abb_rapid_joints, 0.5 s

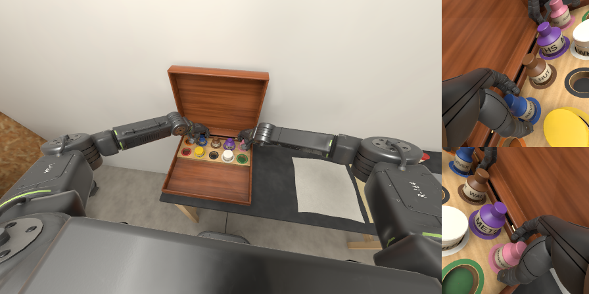R joints 72 28 -102 88 -137 42 -128, 559 -41 897, 0 0 -100, 86 50 0, 52, tips 12 7 105, 20 72 106, 6 72 105, -9 34 55, -18 33 50. L joints 57 46 -80 90 57 -40 16, 560 167 896, 0 0 -100, -82 57 0, 49, tips 13 -9 104, 20 -70 106, 5 -71 105, -8 -33 55, -18 -33 50. Torso joints 820. Base. Head 8 55. Camera 126 11 1479, 56 8 -82, 14 -99 0
T_ROB_R: MoveAbsJ [71.6,28.5,-101.9,88.1,-137.2,41.7,-127.6], vmax, fine, tool0;
T_ROB_R: g_MoveTo 52.0;
T_ROB_R: Set_thumb [12.2,7.2,104.6];
T_ROB_R: Set_index [19.8,71.7,105.9];
T_ROB_R: Set_middle [5.6,72.0,105.3];
T_ROB_R: Set_ring [-8.6,34.0,55.5];
T_ROB_R: Set_little [-18.1,32.5,50.0];
T_ROB_L: MoveAbsJ [56.8,46.1,-80.2,90.3,56.9,-39.8,16.1], vmax, fine, tool0;
T_ROB_L: g_MoveTo 49.2;
T_ROB_L: Set_thumb [12.7,-8.6,104.4];
T_ROB_L: Set_index [19.6,-70.3,105.5];
T_ROB_L: Set_middle [5.4,-70.6,105.3];
T_ROB_L: Set_ring [-7.9,-33.4,55.2];
T_ROB_L: Set_little [-18.2,-32.7,49.8];
Set_torso [820.3];
Set_base [0.0,0.0,0.0];
Set_head [8.1,55.1];

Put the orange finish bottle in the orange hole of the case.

T_ROB_R: MoveAbsJ [79.5,38.5,-99.3,104.9,-133.8,52.6,-122.7], vmax, fine, tool0;
T_ROB_R: g_MoveTo 54.8;
T_ROB_R: Set_thumb [12.3,5.5,104.6];
T_ROB_R: Set_index [19.8,73.1,105.8];
T_ROB_R: Set_middle [5.8,73.5,105.3];
T_ROB_R: Set_ring [-8.7,33.7,55.4];
T_ROB_R: Set_little [-17.8,32.5,50.2];
T_ROB_L: MoveAbsJ [63.0,50.9,-78.0,105.7,51.8,-53.2,33.5], vmax, fine, tool0;
T_ROB_L: g_MoveTo 53.1;
T_ROB_L: Set_thumb [12.8,-6.3,104.3];
T_ROB_L: Set_index [19.6,-72.2,105.5];
T_ROB_L: Set_middle [5.4,-72.6,105.3];
T_ROB_L: Set_ring [-7.9,-33.4,55.3];
T_ROB_L: Set_little [-18.1,-32.7,49.9];
Set_base [0.0,-0.1,0.0];
